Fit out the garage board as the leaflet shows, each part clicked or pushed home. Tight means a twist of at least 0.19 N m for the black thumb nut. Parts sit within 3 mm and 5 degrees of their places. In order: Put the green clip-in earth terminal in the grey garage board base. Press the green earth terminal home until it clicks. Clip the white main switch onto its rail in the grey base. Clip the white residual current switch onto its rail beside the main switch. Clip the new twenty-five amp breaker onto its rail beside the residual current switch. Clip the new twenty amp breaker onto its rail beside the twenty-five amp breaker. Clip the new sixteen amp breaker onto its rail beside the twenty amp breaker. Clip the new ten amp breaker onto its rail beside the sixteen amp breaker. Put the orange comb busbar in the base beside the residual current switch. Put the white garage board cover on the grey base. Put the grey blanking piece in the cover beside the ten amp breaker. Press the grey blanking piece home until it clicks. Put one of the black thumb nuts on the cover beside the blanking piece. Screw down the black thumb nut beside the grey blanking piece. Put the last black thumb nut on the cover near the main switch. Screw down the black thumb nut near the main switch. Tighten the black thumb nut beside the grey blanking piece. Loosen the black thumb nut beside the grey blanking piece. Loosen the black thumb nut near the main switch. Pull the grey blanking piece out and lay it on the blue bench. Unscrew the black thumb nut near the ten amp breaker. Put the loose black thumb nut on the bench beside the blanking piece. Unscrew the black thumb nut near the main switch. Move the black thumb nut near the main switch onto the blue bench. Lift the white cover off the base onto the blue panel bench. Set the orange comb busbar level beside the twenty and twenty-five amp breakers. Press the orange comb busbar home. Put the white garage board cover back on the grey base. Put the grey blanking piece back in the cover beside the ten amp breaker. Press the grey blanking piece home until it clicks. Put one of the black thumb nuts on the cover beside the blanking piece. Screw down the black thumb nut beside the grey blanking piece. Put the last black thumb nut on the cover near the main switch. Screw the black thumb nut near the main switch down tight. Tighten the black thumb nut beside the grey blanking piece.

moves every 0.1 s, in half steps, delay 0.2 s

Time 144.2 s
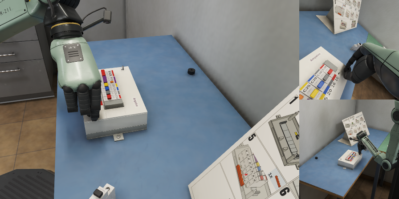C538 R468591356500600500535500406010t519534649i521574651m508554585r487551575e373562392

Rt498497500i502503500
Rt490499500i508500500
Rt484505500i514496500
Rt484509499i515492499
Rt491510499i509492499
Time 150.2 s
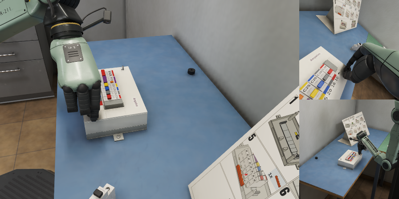C538 R468591356500600500535500406012t520534649i521575651m508554585r487551575e373562392

Rt485503500i513497500
Rt483508500i515492500
Rt489510500i511491500
Rt498510500i502491499
Rt506511500i495490498
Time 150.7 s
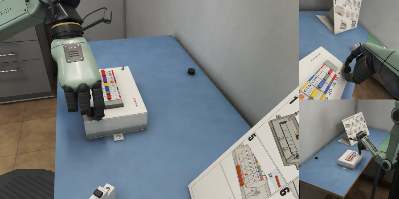C538 R469591356500600500535500406008t504536649i536573651m508554585r487551575e373562392

Rt509511499i493489497
Rt510506500i495492498
Rt510505499i495493497
Rt511505499i495493497
Rt512506498i494493496
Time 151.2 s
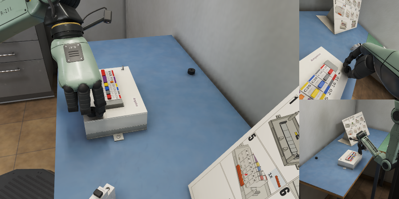C538 R469591356500600500535500406000t505542649i535567651m508554585r487551575e373562392

Rt512507498i493493497
Rt512508497i493492496
Rt512510497i494491496
Rt511511497i495490497
hold
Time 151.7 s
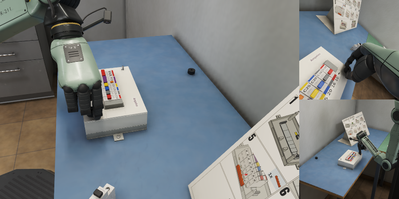C538 R469591356500600500535500406008t513536649i526573651m508554585r487551575e373562392

Rt504499500i498501500
Rt502496500i499504500
Rt501496499
Rt495497499i504502499
Rt488501500i511499500
